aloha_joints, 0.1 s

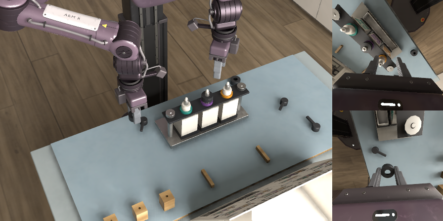R joints 99 63 -113 123 -75 -5 -119, 375 -250 968, 0 0 -100, 100 -4 0, 34. L joints 130 9 -127 116 -47 23 -124, 391 24 1048, 1 0 -100, -70 72 -1, 46. Torso joints 812. Base. Camera 1178 -545 1933, -60 30 -74, 45 89 -1
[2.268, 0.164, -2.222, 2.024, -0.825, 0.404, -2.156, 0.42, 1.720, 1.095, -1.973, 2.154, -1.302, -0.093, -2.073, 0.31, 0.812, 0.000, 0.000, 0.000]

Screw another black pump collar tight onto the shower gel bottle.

[2.217, 0.266, -2.256, 2.148, -0.846, 0.272, -1.888, 0.47, 1.876, 0.931, -2.042, 2.148, -1.281, 0.028, -2.230, 0.20, 0.812, 0.000, 0.000, 0.000]
